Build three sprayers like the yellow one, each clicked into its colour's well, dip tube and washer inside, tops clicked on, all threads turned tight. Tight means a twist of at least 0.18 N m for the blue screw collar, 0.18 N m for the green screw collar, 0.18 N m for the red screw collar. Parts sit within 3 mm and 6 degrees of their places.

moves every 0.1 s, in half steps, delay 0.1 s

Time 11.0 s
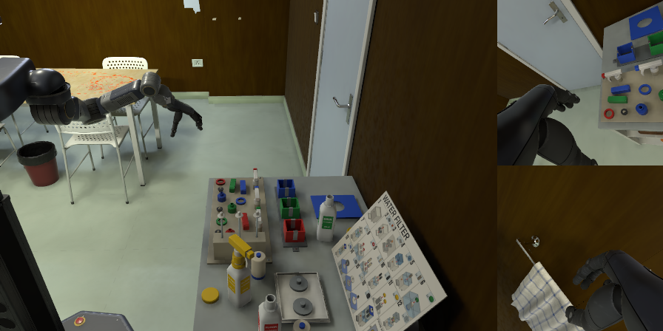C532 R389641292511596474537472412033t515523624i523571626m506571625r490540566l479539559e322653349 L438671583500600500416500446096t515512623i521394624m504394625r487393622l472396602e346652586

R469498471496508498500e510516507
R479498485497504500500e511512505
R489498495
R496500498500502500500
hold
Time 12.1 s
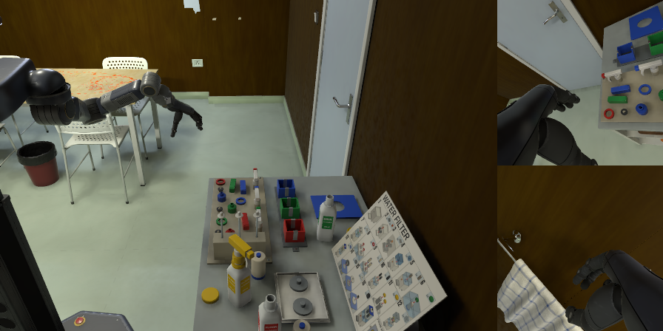C532 R383641286510596472532471410033t515523624i523571626m506571625r490540566l479539559e325657351 L438671583500600500416500446096t515512623i521394624m504394625r487393622l472396602e346652586

hold
hold
B502500504
B507499515
B514497530
B522496545
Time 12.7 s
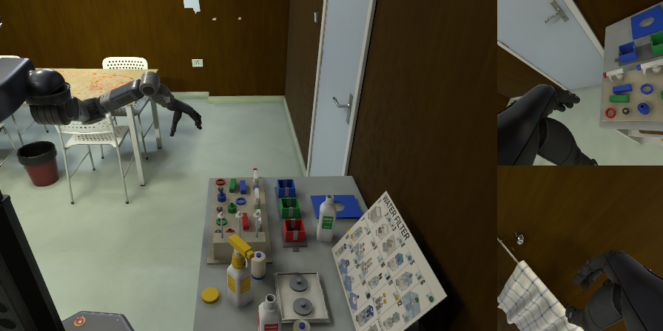C532 R387640287511596472533470410033t515523624i523571626m506571625r490540566l479539559e328658351 L436671584500600500417500445096t515512623i521394624m504394625r487393622l472396602e345652587

B528495557
B531495565
L503502500 B532495569
R497498502 B533495569
B531496564
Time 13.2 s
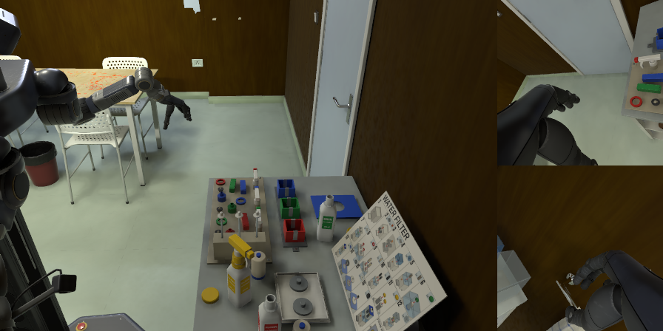C532 R441641302516596476552471420033t515523624i523571626m506571625r490540566l479539559e368658351 L424671603500600500431500428096t515512623i521394624m504394625r487393622l472396602e334652585

B527496556
B521497545
B514497531
B506499515
B503498509
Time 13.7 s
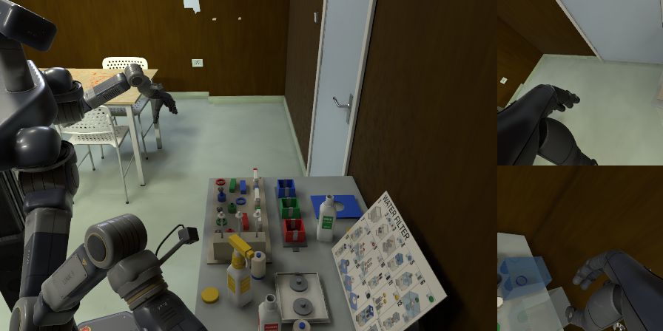C532 R484641326520596479566471431033t515523624i523571626m506571625r490540566l479539559e403658359 L409671618500600500446500416096t515512623i521394624m504394625r487393622l472396602e324653582

B507495517
B513490533
B519487548
B524484559
B528482566
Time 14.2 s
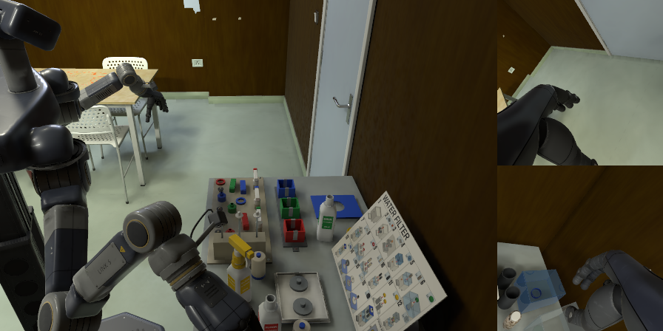C532 R501640337523595481573470438033t515523624i523571626m506571625r490540566l479539559e420658363 L399671620500600500454500411096t515512623i521394624m504394625r487393622l472396602e319652578

B528481569
B527482568
B525484563
B521486554
B516489541
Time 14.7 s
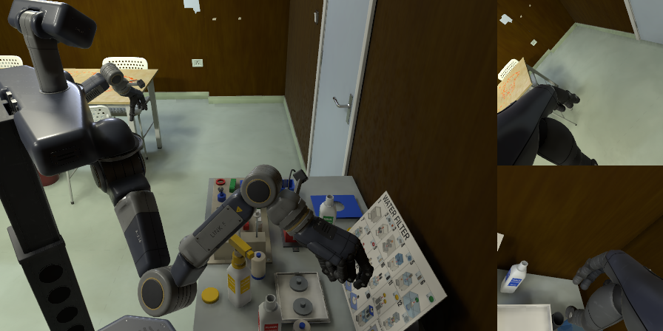C532 R548641376526596487586471458033t515523624i523571626m506571625r490540566l479539559e461658380 L377671624500600500478500402096t515512623i521394624m504394625r487393622l472396602e309652562

B510493526
B504497511
hold
hold
hold
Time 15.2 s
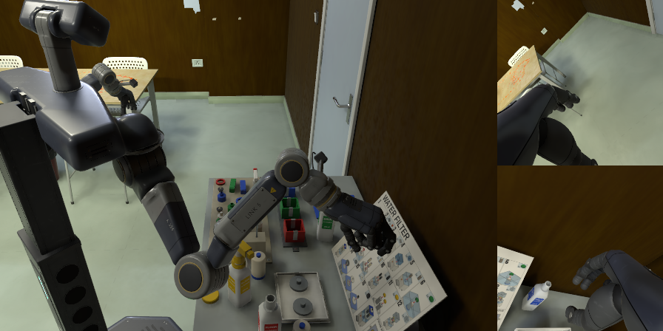C532 R560641392527596490589471466033t515523624i523571626m506571625r490540566l479539559e473658388 L369671624500600500487500401096t515512623i521394624m504394625r487393622l472396602e307653556

hold
hold
hold
hold
hold
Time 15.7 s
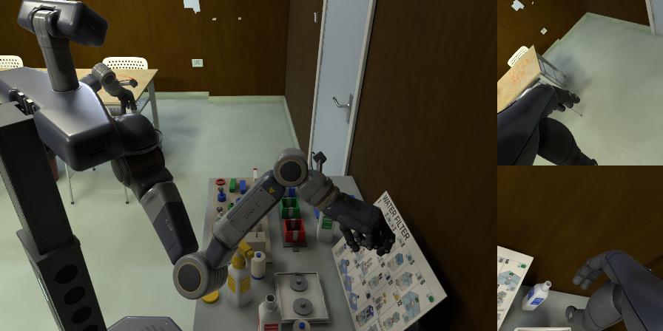C532 R560641392527596490589471466033t515523624i523571626m506571625r490540566l479539559e473658389 L369671624500600500487500401096t515512623i521394624m504394625r487393622l472396602e307652557

R496500498 L497500500
R498508501e501508502 L499508498e501508502
R500522500e501522502 L500522500e501524502
R500536500e500536500 L499538498e500538500
R499548498e497546502 L499548498e500546497
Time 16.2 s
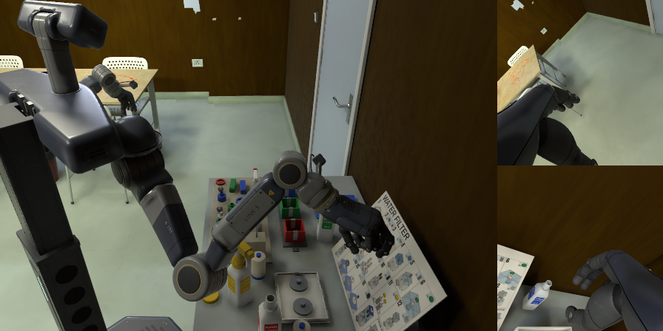C532 R560643392528596490589471466033t515523624i523571626m506571625r490540566l479539559e473660389 L369673624500600500487500401096t515512623i521394624m504394625r487393622l472396602e307655557

R496548498e497546502 L496548498e500546497
R496542498e498544501 L496544498e499542498
R498540497e500542500 L499542498e500542500
R499540498e500540500 L500540500e501540502
R499538498e502538499 L499538498e501538502
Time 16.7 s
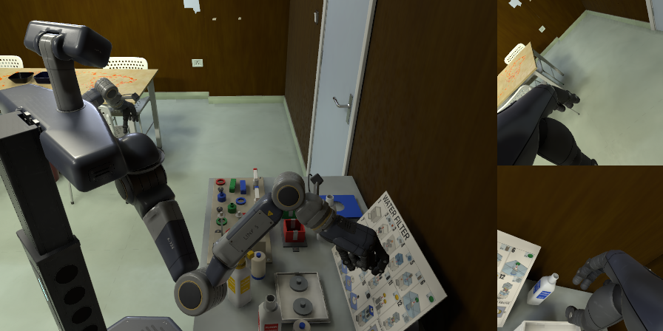C532 R560656392528596490589471466033t515523624i523571626m506571625r490540566l479539559e473672389 L369686624500600500487500401096t515512623i521394624m504394625r487393622l472396602e307667556

R497538500e502540499 L499538498e501540502
R497534500e504536499 L499534498e500538503
R499520498e506526498 L497522500e499528506
L497506500
hold
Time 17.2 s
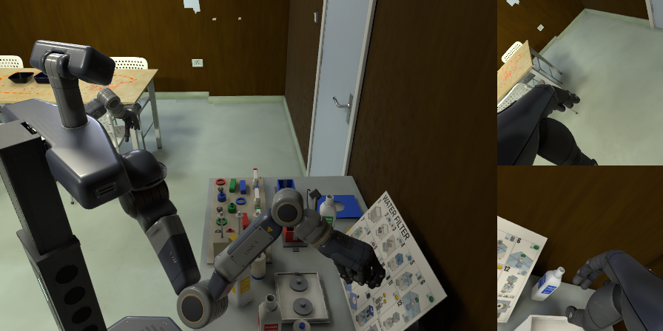C532 R560665392528596490589471466033t515523624i523571626m506571625r490540566l479539559e473682389 L369696624500600500487500401096t515512623i521394624m504394625r487393622l472396602e307677557

R497500500
hold
hold
R506490495
R517484490
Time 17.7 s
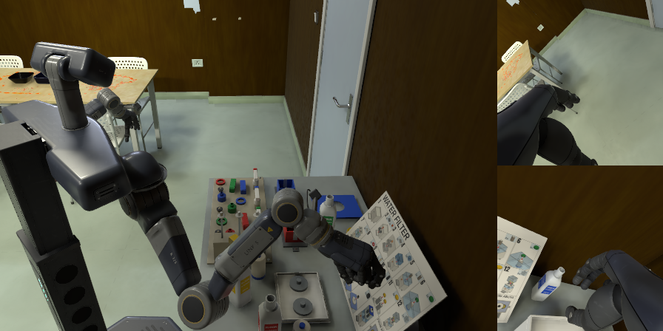C532 R560665392528596490589471466033t515523624i523571626m506571625r490540566l479539559e474682389 L369696624500600500487500401096t515512623i521394624m504394625r487393622l472396602e307677557

R537500483
R557524473
R574542466
R586550462e521490512
R589552460e527482513
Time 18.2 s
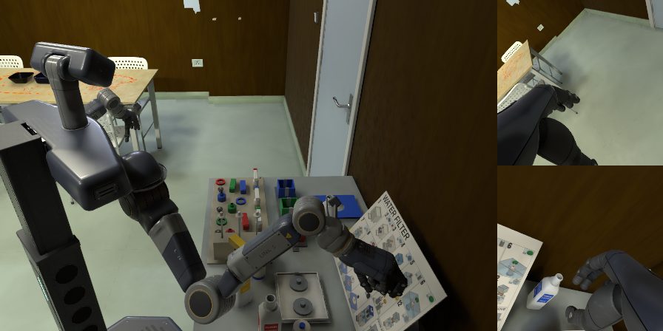C532 R573669387527596490590471466033t515523624i523571626m506571625r490540566l479539559e478679390 L369696624500600500487500401096t515512623i521394624m504394625r487393622l472396602e307677557

R589550460e535476517
R589550460e541468522
R586552462
R574554466
R559556472
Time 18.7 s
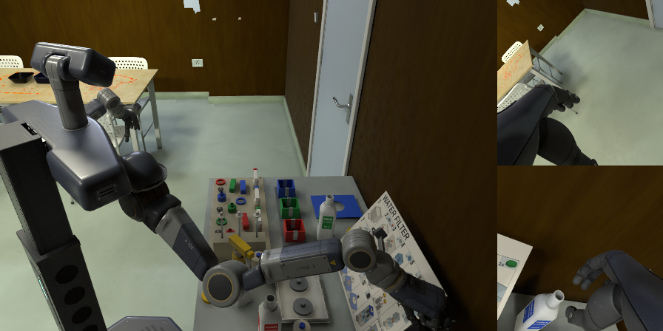C532 R598683376527596490590472466033t515523624i523571626m506571625r490540566l479539559e488671396 L369696624500600500487500401096t515512623i521394624m504394625r487393622l472396602e307677557

R534552483
R514542492
R502524496
hold
hold
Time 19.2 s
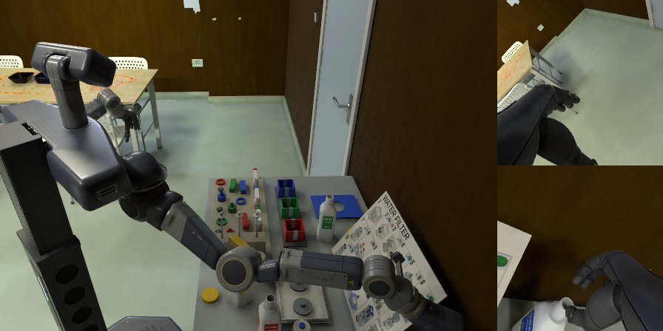C532 R607696372527596490589471466033t515523624i523571626m506571625r490540566l479539559e494667401 L369696624500600500487500401096t515512623i521394624m504394625r487393622l472396602e307677557

hold
R496512498
R495528496
R495538496
R496536498500500500500t500504500i500495500m500496500
